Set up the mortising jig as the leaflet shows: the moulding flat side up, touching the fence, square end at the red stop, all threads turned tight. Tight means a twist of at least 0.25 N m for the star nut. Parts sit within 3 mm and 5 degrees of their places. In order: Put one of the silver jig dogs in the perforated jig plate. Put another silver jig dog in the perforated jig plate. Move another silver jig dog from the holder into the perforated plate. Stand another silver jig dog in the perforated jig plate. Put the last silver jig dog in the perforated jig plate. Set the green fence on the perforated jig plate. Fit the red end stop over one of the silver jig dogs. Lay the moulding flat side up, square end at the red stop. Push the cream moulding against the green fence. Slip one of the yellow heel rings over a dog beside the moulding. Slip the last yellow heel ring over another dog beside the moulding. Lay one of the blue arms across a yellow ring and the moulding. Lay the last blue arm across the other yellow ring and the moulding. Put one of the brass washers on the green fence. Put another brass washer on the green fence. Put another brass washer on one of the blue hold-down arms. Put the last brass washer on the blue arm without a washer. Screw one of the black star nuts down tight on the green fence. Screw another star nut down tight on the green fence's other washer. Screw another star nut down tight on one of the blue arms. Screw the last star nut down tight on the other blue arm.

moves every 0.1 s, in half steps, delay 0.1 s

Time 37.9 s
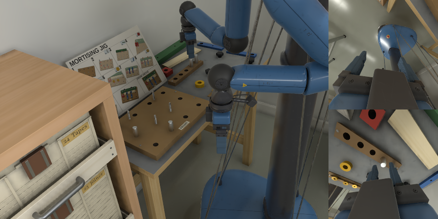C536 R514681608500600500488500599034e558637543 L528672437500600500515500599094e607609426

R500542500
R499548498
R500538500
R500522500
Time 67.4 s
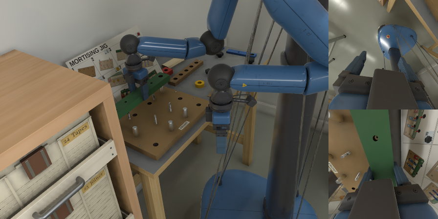C536 R456679522500600500421500562056e533633537 L528672437500600500515500599094e607609426

R503508501
R502508499500498500500
R500508500
R500508500
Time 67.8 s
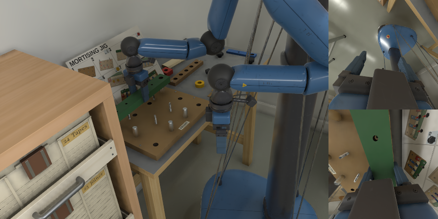C536 R456681522500600500421500561056e534633537 L528672437500600500515500599094e607609426

R500508500
R500508500
R500508500
R500508500
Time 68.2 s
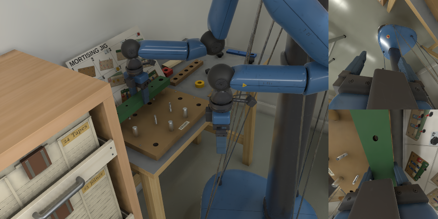C536 R456683522500600500421500561056e534633537 L528672437500600500515500599094e607609426

R500508500
R502508499
R502508499
R500508500
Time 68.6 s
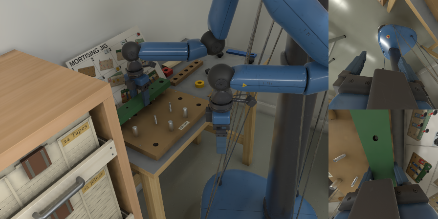C536 R456686522500600500421500561056e534633537 L528672437500600500515500599094e607609426

R500508500
R500508500
R500508500
R500508500
